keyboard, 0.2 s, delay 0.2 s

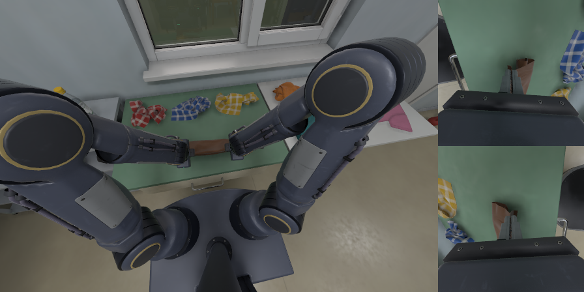R 65 611 336, -4 91 41, 10 42 -90, 2. L -146 607 302, -4 91 42, -9 -42 90, 2. Base. Head -10 60. Camera 1432, 0 87 50, 100 0 0

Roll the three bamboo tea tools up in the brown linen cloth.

R> f8 s1 i1 j1 L> f10 s1 i1
